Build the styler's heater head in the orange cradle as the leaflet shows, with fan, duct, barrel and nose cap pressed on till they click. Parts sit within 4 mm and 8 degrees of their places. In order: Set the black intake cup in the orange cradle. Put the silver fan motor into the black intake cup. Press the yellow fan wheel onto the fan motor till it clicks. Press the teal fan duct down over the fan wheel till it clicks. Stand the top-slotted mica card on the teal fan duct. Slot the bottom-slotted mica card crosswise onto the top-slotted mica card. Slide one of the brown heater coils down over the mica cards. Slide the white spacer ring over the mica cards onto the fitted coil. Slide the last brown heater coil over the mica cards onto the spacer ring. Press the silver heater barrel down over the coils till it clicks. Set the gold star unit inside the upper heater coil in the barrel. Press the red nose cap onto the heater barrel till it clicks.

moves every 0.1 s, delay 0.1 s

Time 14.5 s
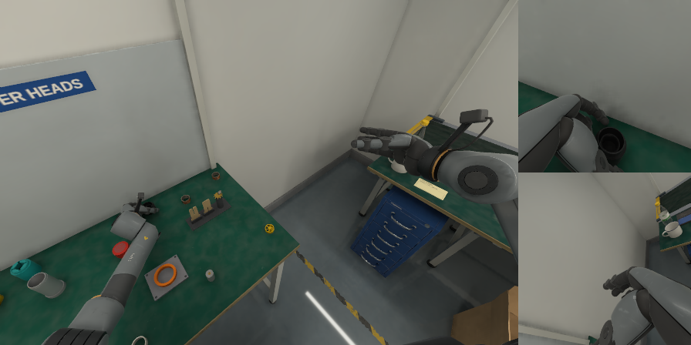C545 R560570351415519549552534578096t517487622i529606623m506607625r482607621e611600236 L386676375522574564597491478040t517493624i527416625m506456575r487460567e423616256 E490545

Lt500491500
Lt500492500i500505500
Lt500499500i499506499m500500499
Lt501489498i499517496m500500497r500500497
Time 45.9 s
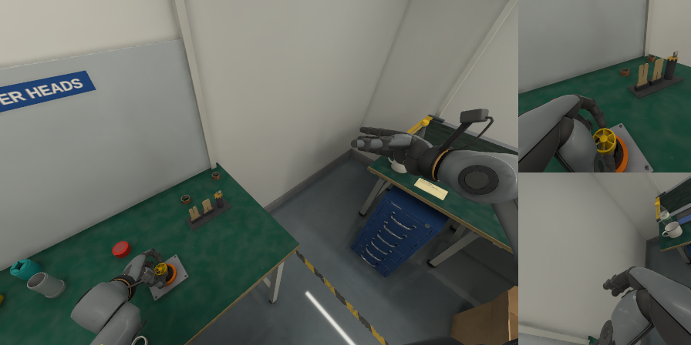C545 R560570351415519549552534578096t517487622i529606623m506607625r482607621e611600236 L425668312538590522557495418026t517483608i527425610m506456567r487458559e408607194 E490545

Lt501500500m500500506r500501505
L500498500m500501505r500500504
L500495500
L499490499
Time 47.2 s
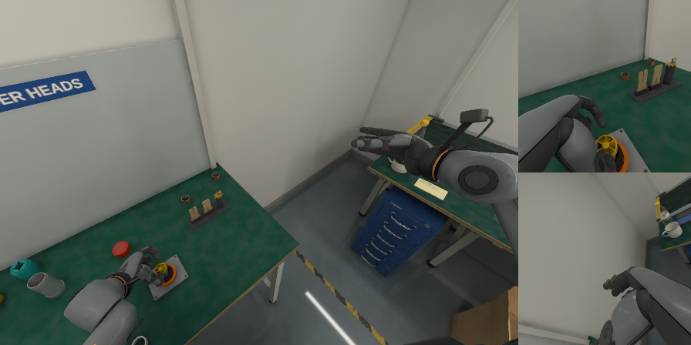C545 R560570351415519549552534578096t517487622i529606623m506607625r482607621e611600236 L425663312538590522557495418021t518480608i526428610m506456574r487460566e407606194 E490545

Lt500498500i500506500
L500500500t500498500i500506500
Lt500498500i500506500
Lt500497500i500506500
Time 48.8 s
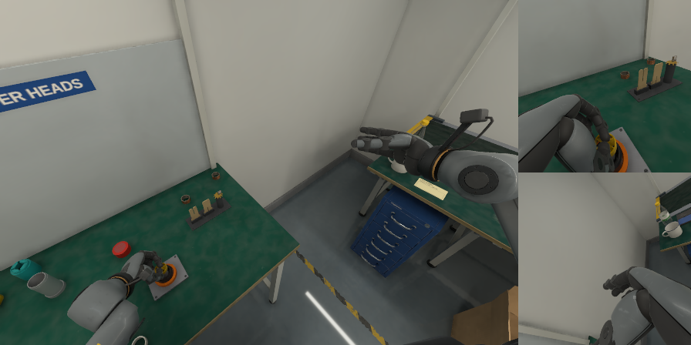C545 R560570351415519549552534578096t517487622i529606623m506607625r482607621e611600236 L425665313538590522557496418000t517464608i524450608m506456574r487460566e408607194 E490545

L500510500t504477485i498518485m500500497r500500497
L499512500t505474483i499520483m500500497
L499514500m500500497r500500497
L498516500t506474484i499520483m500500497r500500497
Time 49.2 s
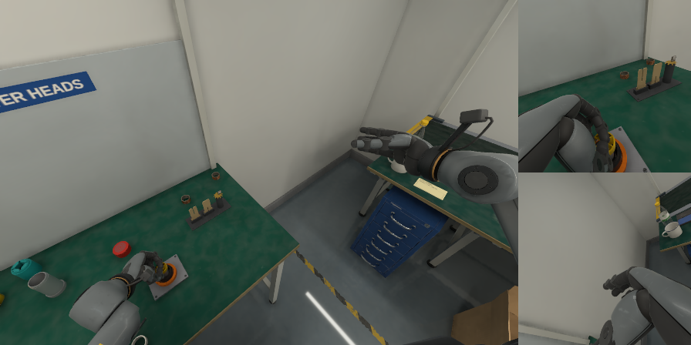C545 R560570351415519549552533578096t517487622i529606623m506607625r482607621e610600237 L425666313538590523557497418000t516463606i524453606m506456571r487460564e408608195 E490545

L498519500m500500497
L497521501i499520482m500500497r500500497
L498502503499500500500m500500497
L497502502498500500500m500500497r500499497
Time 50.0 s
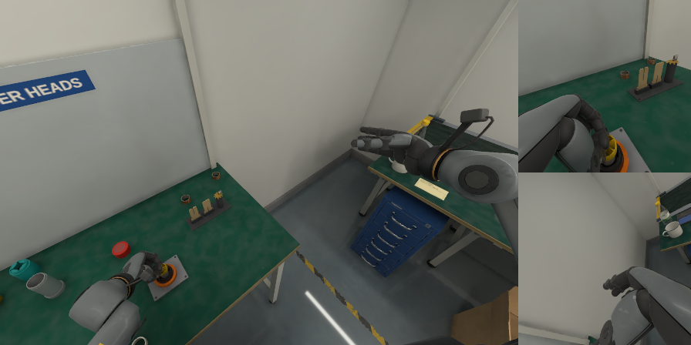C545 R560570351415520549553534578096t517487622i529606623m506607625r482607621e611600236 L425666313538590523557496418000t514452602i524459603m506456565r487459558e409607194 E490545

Lt504508505m500501507r500501506
L500501499t503507505
L498493497499500500500t502510504i501491504m500500503r500500503
L496483496t500513504i501486504m500500503r500500502
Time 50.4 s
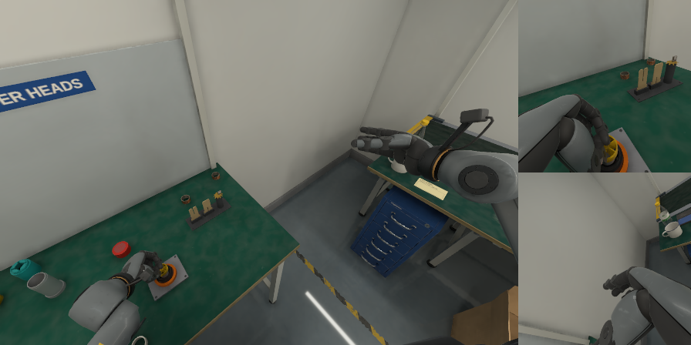C545 R561570351415520549553534578096t517487622i529606623m506607625r482607621e611600235 L425666313538590522557496418000t514452604i524456605m506457572r487460564e408607193 E490545

L495477497t500516503i502483504r500500502
L494478497t500516504i502483505r500500502
L496486498t503508501i501492501
Li500498500
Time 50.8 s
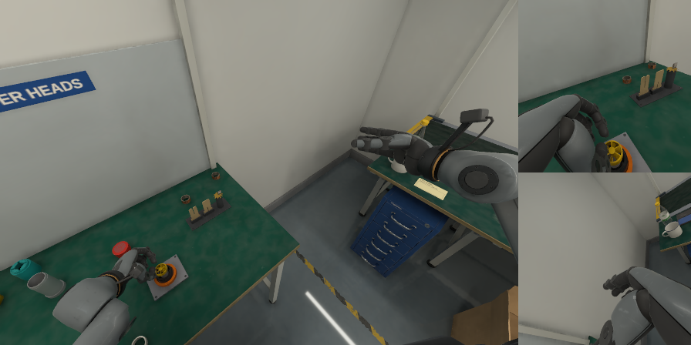C545 R560570351415519549552534578096t517487622i529606623m506607625r482607621e611600236 L423657312538590522557496418003t514468607i525439609m506457574r487460566e404603192 E490545

hold
Lt501500500
hold
Lt500502504i500497505m500500504
Lt500512513i501484514m500496520
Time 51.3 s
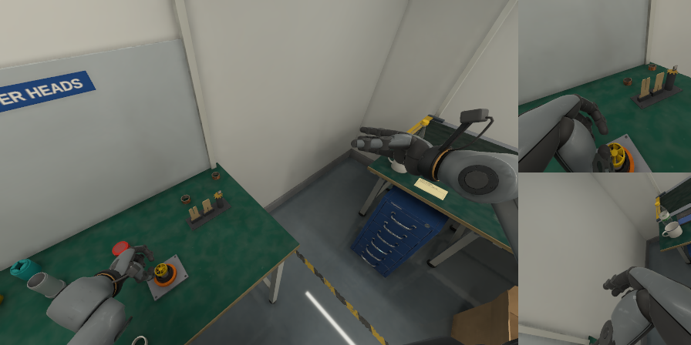C545 R560570351415519549552534578096t517487622i529606623m506607625r482607621e611600236 L423656311538590522557496418005t516469607i525438609m506457575r487460567e404603192 E490545

Lt500525516i503467515m500475541
Lt501536511i503462508m500452543
Lt501532503i502475501m500448528
Li501489498m500459509
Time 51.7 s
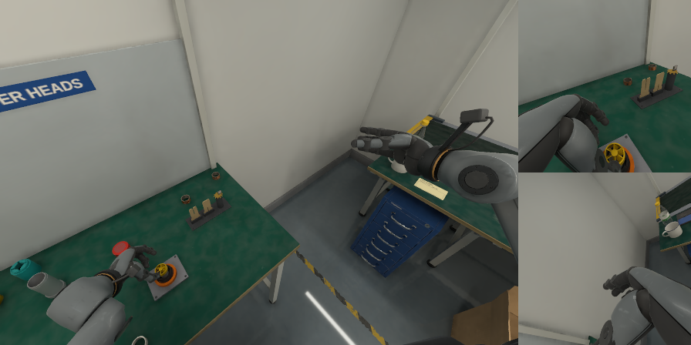C545 R560570351415519549552534578096t517487622i529606623m506607625r482607621e611600236 L423656311538590522557496418070t516499624i528401625m506424621r487460567e404603192 E490545

Li500496499m500478501
Lt500503499
hold
L499499501t500493502i499506502m500502500
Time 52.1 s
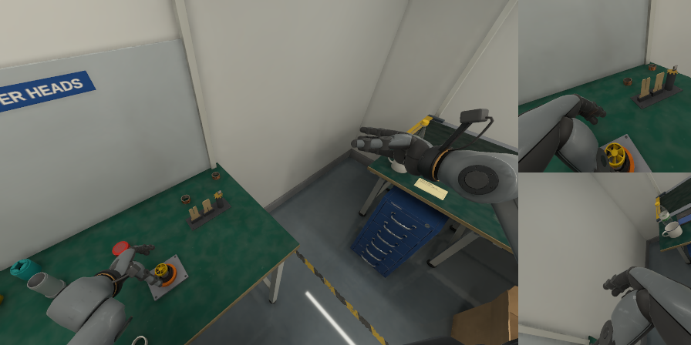C545 R560570351415519549552534578096t517487622i529606623m506607625r482607621e611600236 L423656311538590522557496418096t517513622i529394623m506394625r487460567e404603192 E490545

L491490505500498499500t500489502i499512502m500508500
L480480510501495499500t500488501i499515501m500512500e488493506
L466475513502492499500t500492500m500512500
L454476513503489498500i500501499m500505500
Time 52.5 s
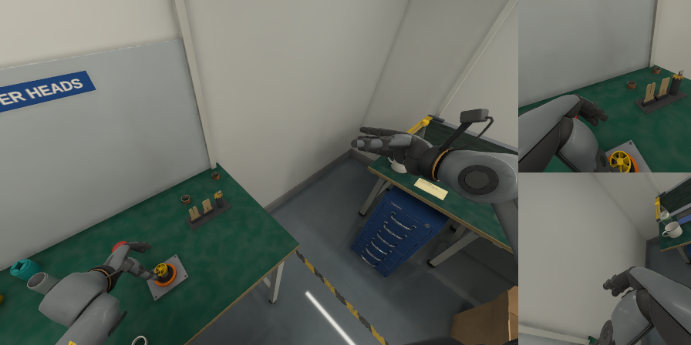C545 R560570351415519549552534578096t517487622i529606623m506607625r482607621e611600236 L417651314538589525561496421079t517501624i528408625m506403625r487460567e400601194 E490545

L446485510503487498500t500496500i500501500m500505500
L442494507504486498500t500493500i500503500m500502500r500500499
L439499506504485498500t500498500i500501500m500501500r500501500
L438500505504484498500t500495500i500502500m500503500r500500499e500502505
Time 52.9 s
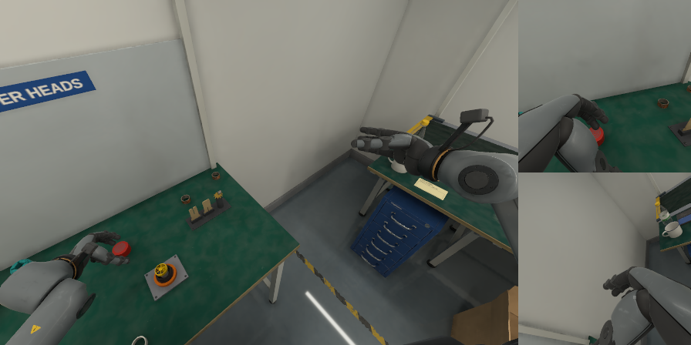C545 R560570351415519549552534578096t517487622i529606623m506607625r482607621e611600236 L393645319535586536575497434069t517495624i527411625m506409625r487460567e399600195 E490545

L438501501504484498500t500502500i500499500m500501500r500500501e499502504
L439500496504485499500m500501500e500502503
L440500490504486500500e502502501
L440500486504486500500e502501500
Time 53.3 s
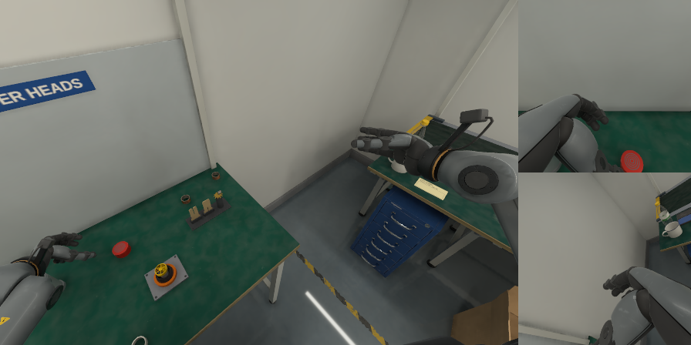C545 R561570351415519549552534578096t517487622i529606623m506607625r482607621e611600236 L366645318528583549588498453069t517496624i527410625m506410625r487460567e399600196 E490545

L441501483504486500500r500500499e501501501
L441502482504486500500e499502503
L442506482504486500500
L445512482504487500500
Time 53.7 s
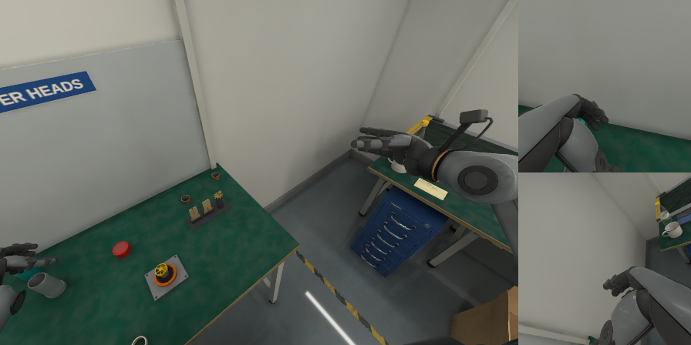C545 R561570351415519549552534578096t517487622i529606623m506607625r482607621e611600236 L339646311517580558596500472070t517496624i527410625m506410625r487460566e398601197 E490545

L449522482503489500500
L454531482502491500500
L464530485502493501500
L475524489502494501500
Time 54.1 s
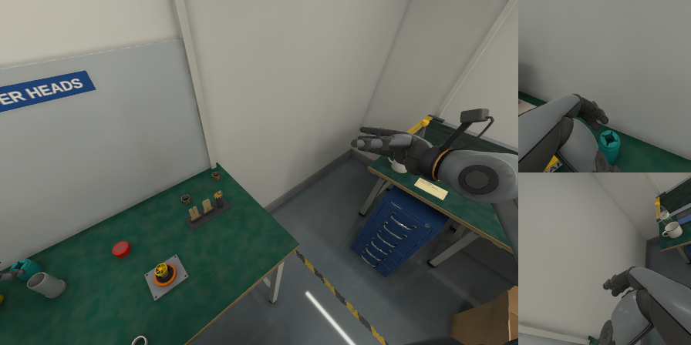C545 R560570351415519549552534578096t517487622i529606623m506607625r482607621e611600236 L318655303509577564599500487070t517496624i527410625m506410625r487460566e398604204 E490545

L487514494
hold
hold
hold
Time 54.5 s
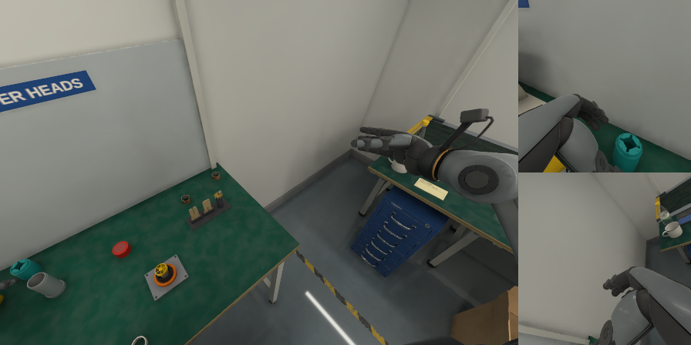C545 R560570351415519549553534578096t517487622i529606623m506607625r482607621e611600236 L313660301506576565600501490070t517497624i527410625m506410625r487460566e398605206 E490545

L499509515
L498519528
L499521529
L500519521
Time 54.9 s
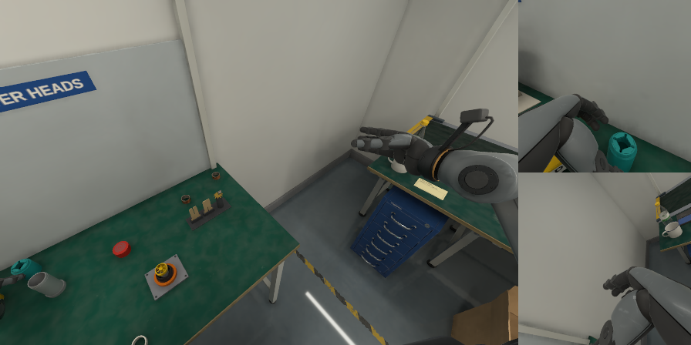C545 R560570351415519549553534578096t517487622i529606623m506607625r482607621e611600236 L312665309506576565600501490070t517497624i527410625m506410625r487460566e398607217 E490545

L501514512
L501509505
L500504501
hold
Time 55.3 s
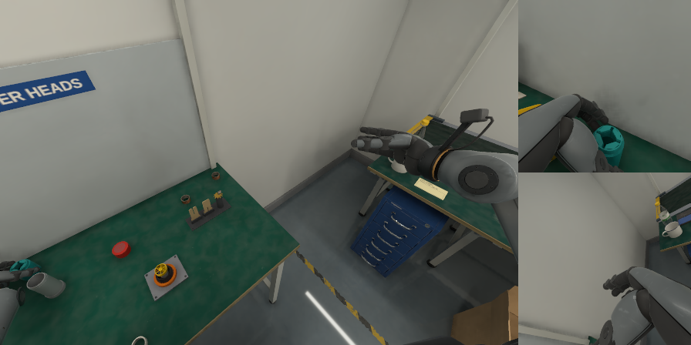C545 R560570351415519549552534578096t517487622i529606623m506607625r482607621e611600236 L313671313506576565600501490070t517497624i527410625m506410625r487460566e399609223 E490545

hold
hold
Lt500497500i500502500m500503500
Lt500492500i499508500m500508500
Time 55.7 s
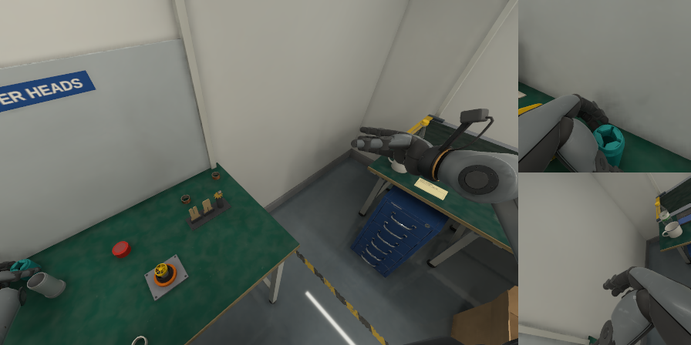C545 R560570351415519549552534578096t517487622i529606623m506607625r482607621e611600236 L313671313505576565600501490069t517496624i527410625m506410625r487460566e399609223 E490545

Lt500488500i499511500m500512500
Lt500488500i499511500m500512500
Lt500490500i499511500m500512500
Lt500495500i500505500m500505500
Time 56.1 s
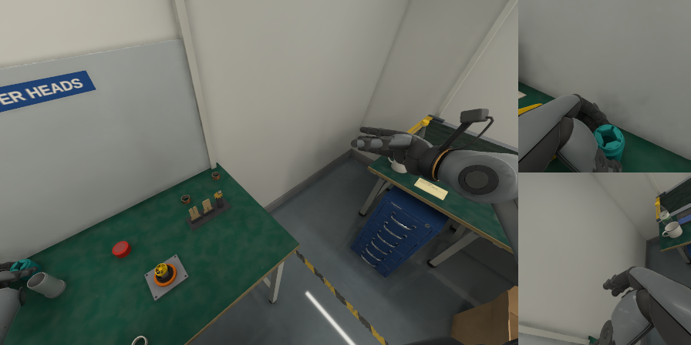C545 R560570351415519549552534578096t517487622i529606623m506607625r482607621e611600236 L313671313505576565600501490046t517485624i526423625m506423625r487460566e399609223 E490545

Lm500503499
Lt501481496i499508498m500508497r500500498
Lt503468492i499515497m500515495r500500497
Lt503464489i499517496m500517494r500500497
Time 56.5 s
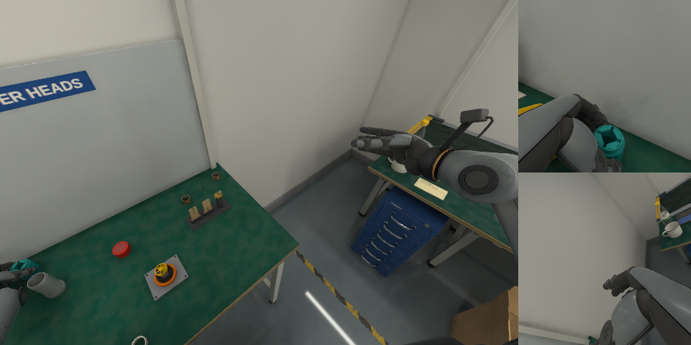C545 R560570351415519549552534578096t517487622i529606623m506607625r482607621e611600236 L313671313505576565600501490043t517484624i526424625m506424625r487460565e399609223 E490545

Lt503463489i498520496m500520494r500500497
Lr500500497
Lr500500497
Lr500500497
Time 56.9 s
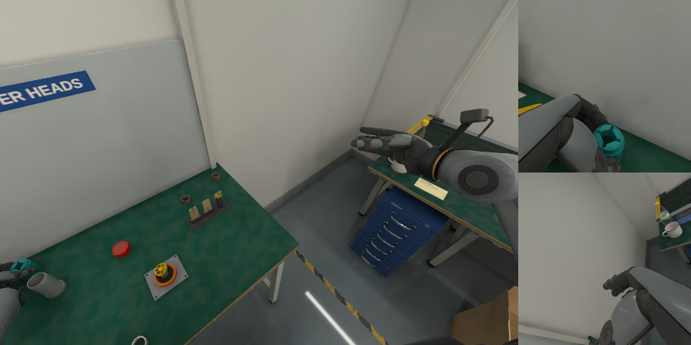C545 R560570351415519549552534578096t517487622i529606623m506607625r482607621e611600236 L312671313505576565600501490042t516484624i526425625m506425625r487460560e399609223 E490545

hold
Lr500499497
hold
hold
L500501500r500499499
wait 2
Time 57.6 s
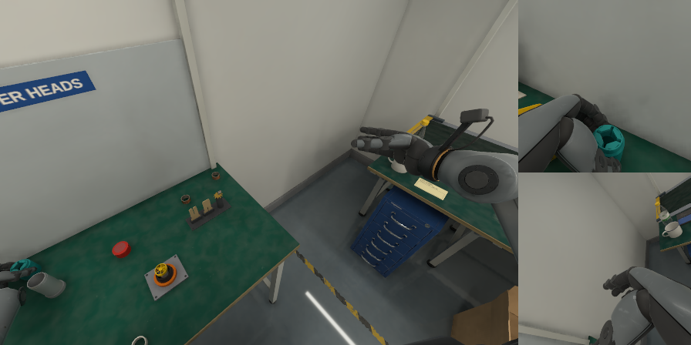C545 R560570351415519549552534578096t517487622i529606623m506607625r482607621e611600236 L312671313505576565600501490042t516484624i526425625m506425625r487458557e399609223 E490545

L502490499
L508479500e501499484
L524472504e509504477
L541471506
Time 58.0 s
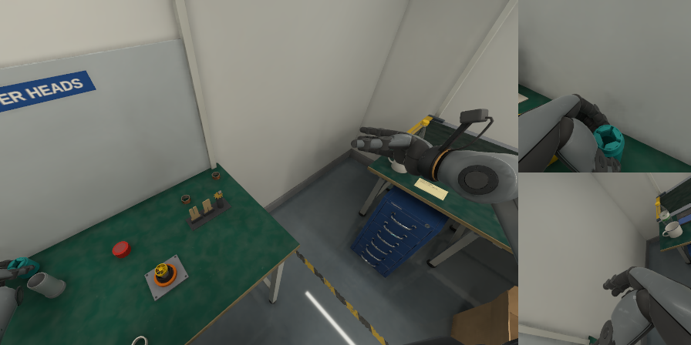C545 R561570351415520549552534578096t517487622i529606623m506607625r482607621e611600236 L318664314505576565600501490042t516484624i526425625m506425625r487458557e401609217 E490545

L549471507
L552471508500501500500
L553472509t505464489i499518495m500519494r500499500
L553473509e519507486
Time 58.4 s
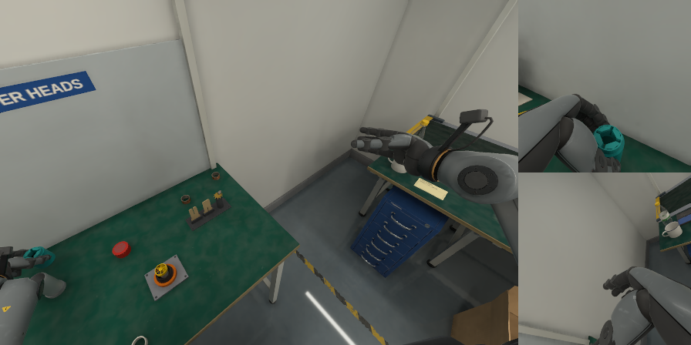C545 R560570351415519549552534578096t517487622i529606623m506607625r482607621e611600236 L339652317505576564600501490042t516484624i526425625m506425625r486458557e411615209 E490545

L553473509500502500500
L551474508
L543479507
L531485505
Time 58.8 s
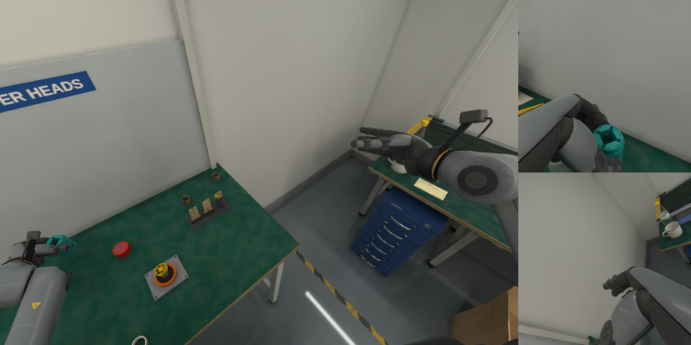C545 R560570351415519549552534578096t517487622i529606623m506607625r482607621e611600236 L360641320506576564599502489042t517483624i526425625m506425625r486457557e419618205 E490545

L517492504
hold
hold
hold
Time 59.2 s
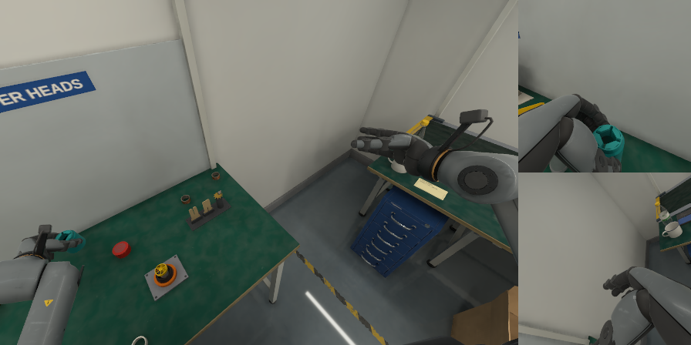C545 R561570351415519549553534578096t517487622i529606623m506607625r482607621e611600236 L364639321506576564599501489042t517483624i526425625m506425625r486457557e421618205 E490545

B499500500
B491500500
B477500501
B462500501
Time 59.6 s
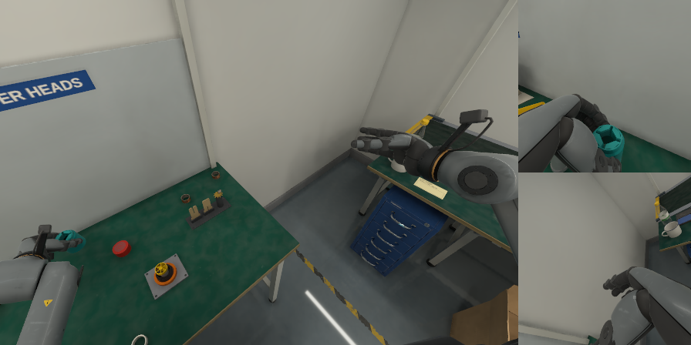C545 R561571350415520549553534578096t517487622i529606623m506607625r482607621e611599233 L364640321506577564599501488042t517483624i526425625m506425625r486457557e421618203 E490545

B451500501
B445500501
B444500501
B450500502
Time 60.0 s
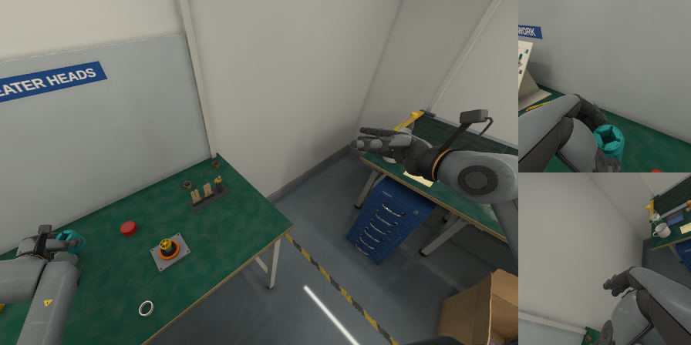C545 R560570351415519549552533578096t517487622i529606623m506607625r482607621e611600237 L364639322506576565599502488042t517483624i526425625m506425625r486457557e420619207 E490545

B461500501
B475500501
B490500500
hold
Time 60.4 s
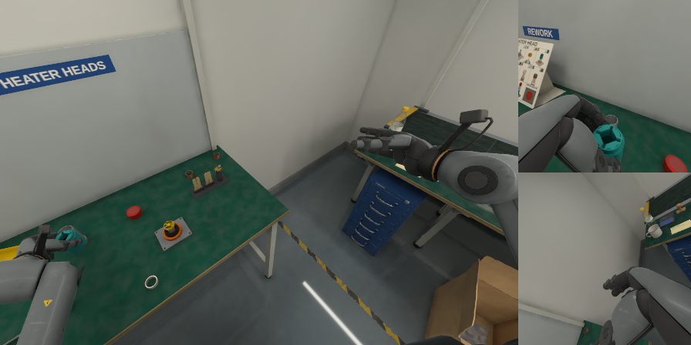C545 R560570351415519549553533578096t517487622i529606623m506607625r482607621e611600237 L364638322506576565599502488042t517483624i526425625m506425625r486457557e420619207 E490545

hold
hold
hold
hold
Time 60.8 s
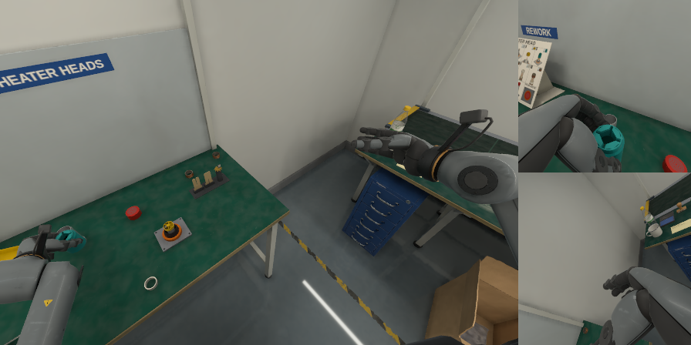C545 R560570351415520549552534578096t517487622i529606623m506607625r482607621e611600235 L364639321506576564599501488042t517483624i526425625m506425625r486457557e421618205 E490545

hold
hold
L501499502
L510489505
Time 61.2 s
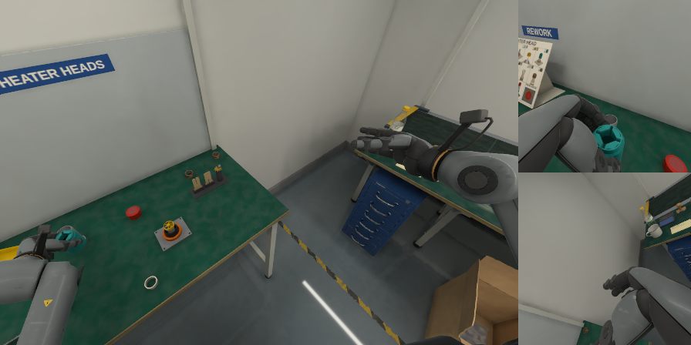C545 R561570351415520549553534578096t517487622i529606623m506607625r482607621e611600235 L364639321506576564599501488042t517483624i526425625m506425625r486457557e421618205 E490545

L521477509
L531466514500501500500
L537460519
L540460521500501500500e498504525
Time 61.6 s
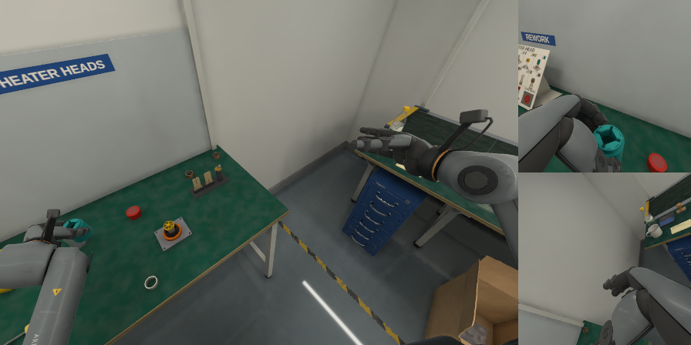C545 R560570351415519549553534578096t517487622i529606623m506607625r482607621e611600236 L376626328507576564599502488042t517483624i526425625m506425625r486457557e421620212 E490545

L542465521e498503527
L546476520500501500500e504504527
L550489520500502499500t504463489i499519496e511505524
L547507515e514505512
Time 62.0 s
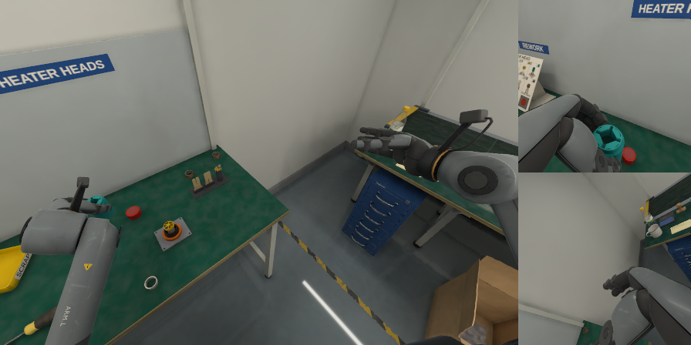C545 R560570351415520549553534578096t517487622i529606623m506607625r482607621e611600236 L396615337508576564599501486042t517483624i526425625m506425625r486457557e423622223 E490545

L539524507500501500500
L529541498
L521552491e514501472
L517557487e511499469
